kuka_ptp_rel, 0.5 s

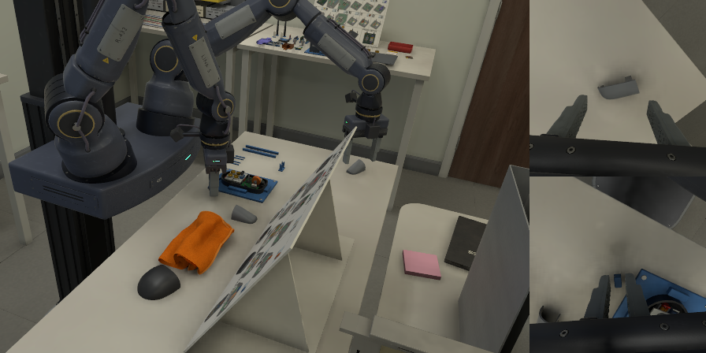R joints -40 42 -8 127 -27 25 29, 300 -31 819, -1 0 -100, -52 86 1, 18. L joints 5 53 0 67 -23 60 -44, 603 262 848, 1 0 -100, 77 63 0, 73. Torso joints 489. Base. Camera 725 -910 1413, -28 83 -49, 93 36 7

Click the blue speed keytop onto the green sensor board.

R: GRIP(0.0)
